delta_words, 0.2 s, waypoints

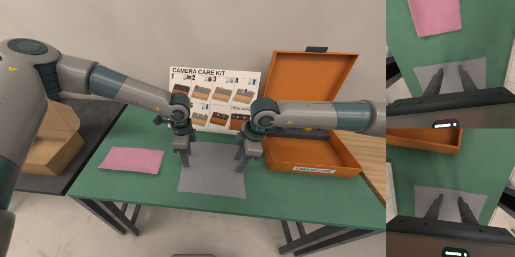R 181 530 349, -8 100 1, -12 0 -99, 47. L -25 531 373, 7 100 -1, 11 0 99, 48. Base. Head 0 44. Camera 561, 0 69 72, 100 0 0

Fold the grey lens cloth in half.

R right 1 down 20 tipaway 0 L down 19 tipaway 0 B500500500 E499499
